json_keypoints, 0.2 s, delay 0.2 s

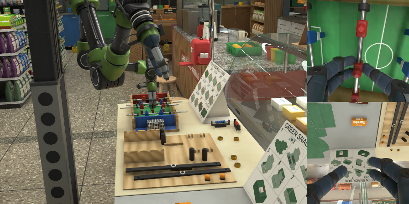R 345 -665 1306, 35 2 -94, -6 100 0, 36, tips 0 -27 145, 12 26 147, -12 26 147. L 376 306 886, 1 -10 -100, 1 100 -10, 8, tips 0 14 145, 12 -12 146, -12 -12 147. Base. Camera 234 -1723 1559, 7 95 -31, 100 -8 -4
{"right": {"points": [303.5, -667.6, 1418.1, 346.8, -692.5, 1305.5, 343.4, -637.0, 1305.6], "thumb": [0.0, -26.7, 145.3], "index": [11.5, 26.0, 146.6], "middle": [-11.5, 26.0, 146.6]}, "left": {"points": [375.6, 318.0, 1005.2, 376.5, 320.6, 884.4, 376.2, 292.3, 887.2], "thumb": [0.0, 13.6, 144.8], "index": [11.5, -11.9, 146.3], "middle": [-11.5, -11.9, 146.8]}, "base": [0.0, 0.0, 0.000]}

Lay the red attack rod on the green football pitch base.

{"right": {"points": [303.7, -667.7, 1418.0, 347.0, -692.5, 1305.4, 343.6, -637.2, 1305.5], "thumb": [0.0, -27.0, 145.3], "index": [11.5, 26.0, 147.1], "middle": [-11.5, 26.0, 147.1]}, "left": {"points": [375.9, 317.9, 996.0, 376.7, 316.4, 875.6, 376.5, 296.5, 877.5], "thumb": [0.0, -0.5, 138.8], "index": [11.5, 0.3, 141.1], "middle": [-11.5, 1.5, 141.2]}}
